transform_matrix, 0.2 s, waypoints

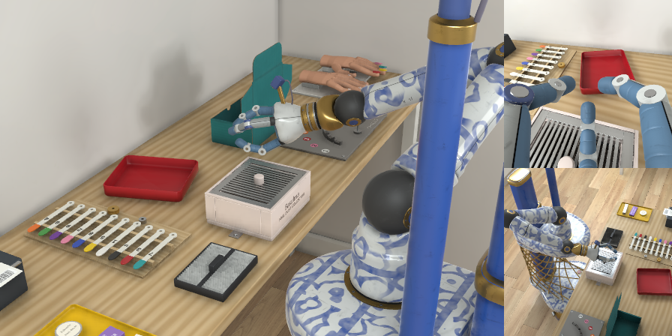R 482 -108 174, 86 42 -28, 22 -81 -54, 29, tips 0 -24 146, 19 11 145, -18 11 145. Base. Camera -359 961 815, 53 -70 -47, -80 -59 -2
matrix: 0.453 0.216 0.865 0.482 -0.405 -0.814 0.416 -0.108 0.794 -0.539 -0.282 0.174; gripper: 0.029; thumb: 0.000 -0.024 0.146; index: 0.019 0.011 0.145; middle: -0.018 0.011 0.145
base: 0.000 0.000 0.000

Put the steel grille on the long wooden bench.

matrix: 0.520 -0.024 0.854 0.472 -0.549 -0.776 0.312 -0.110 0.655 -0.631 -0.417 0.156; gripper: 0.037; thumb: 0.000 -0.027 0.147; index: 0.023 0.013 0.147; middle: -0.022 0.013 0.147
